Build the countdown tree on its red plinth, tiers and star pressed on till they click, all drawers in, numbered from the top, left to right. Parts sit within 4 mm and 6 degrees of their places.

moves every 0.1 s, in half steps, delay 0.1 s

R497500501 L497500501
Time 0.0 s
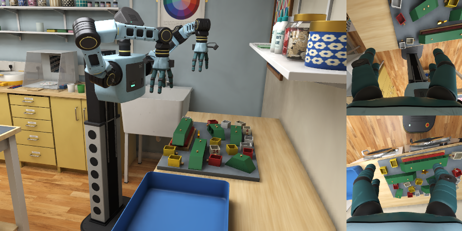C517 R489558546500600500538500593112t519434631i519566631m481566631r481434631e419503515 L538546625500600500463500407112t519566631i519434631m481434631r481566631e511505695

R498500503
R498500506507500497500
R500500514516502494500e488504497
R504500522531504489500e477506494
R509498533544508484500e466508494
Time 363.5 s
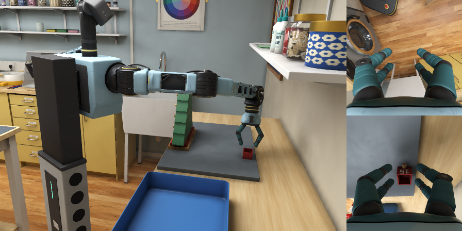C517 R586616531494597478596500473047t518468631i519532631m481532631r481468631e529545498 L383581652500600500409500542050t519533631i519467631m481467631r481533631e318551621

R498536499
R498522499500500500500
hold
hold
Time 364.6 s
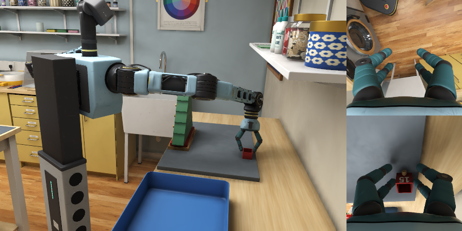C517 R586622531494597478596500472047t518468631i519532631m481526632r481474632e529548500 L383581652500600500409500542050t519533631i519467631m481467631r481533631e318551621

Rm500486498r500514498
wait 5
R498494499
R498486499
R498470499
R497456498
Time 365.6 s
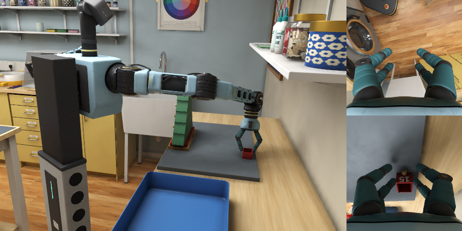C517 R586621531494597478596500472047t518468631i519532631m481526633r481475633e529548500 L383581652499600500409500542050t519533631i519467631m481467631r481533631e318551621

R497446498
R497444498e501474496 Le503498502
R498452499
R498466499
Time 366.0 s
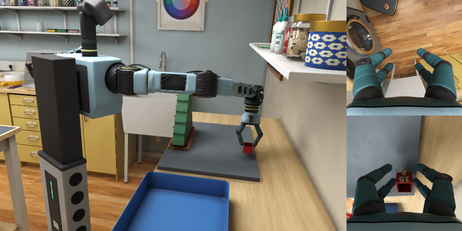C517 R586613531494597478596500472047t518468631i519532631m481526633r481475633e529545498 L383581652499600500409500542050t519533631i519467631m481467631r481533631e318551621

R498480499
hold
hold
hold
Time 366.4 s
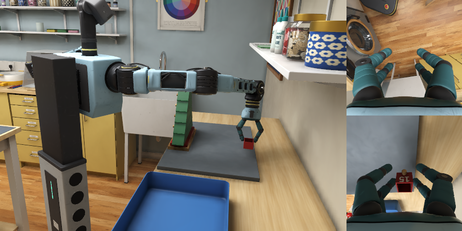C517 R586609531494597478596500472047t518468631i519532631m481526633r481475633e529543497 L383581652499600500409500543050t519533631i519467631m481467631r481533631e318551621

hold
B495500501
B483501502
B468502502
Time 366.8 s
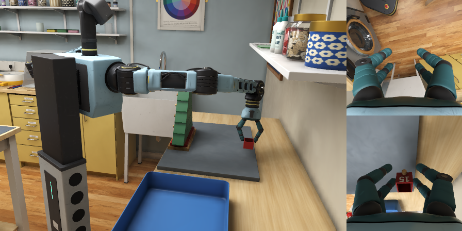C517 R586609531494597478596500473047t518468631i519532631m481526633r481475633e529543497 L383581652499600499409500542050t519533631i519467631m481467631r481533631e317551621

B459502502
B461502503
B473501502
hold
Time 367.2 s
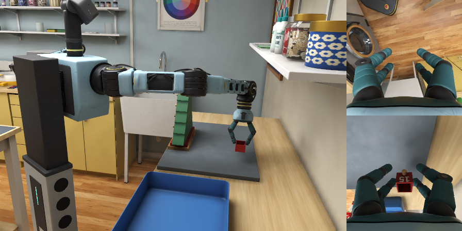C517 R573608520495598478596499473047t518468631i519532631m481526633r481475633e519542487 L369580639500600500409500542050t519533631i519467631m481467631r481533631e306551610

hold
hold
hold
hold
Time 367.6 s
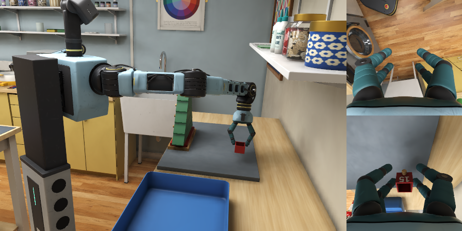C517 R575610521494597477596500473047t518468631i519532631m481526633r481475633e517543487 L371582641499600499409499542050t519533631i519467631m481467631r481533631e305551608

hold
hold
hold
hold
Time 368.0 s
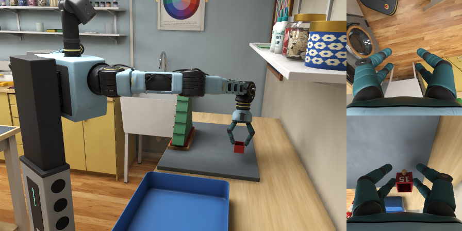C517 R573609520494597478596500473047t518468631i519532631m481526633r481475633e517543486 L369581639500600500409500542050t519533631i519467631m481467631r481533631e305551608

hold
hold
hold
hold
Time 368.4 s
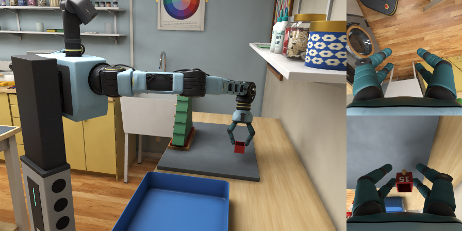C517 R574609520494597478596500473047t518468631i519532631m481526633r481475633e517543486 L370581640500600500409500542050t519533631i519467631m481467631r481533631e305551608

R484494499500496500500
R466486497500490500500
R434470494500480500500
R403456490499472502500
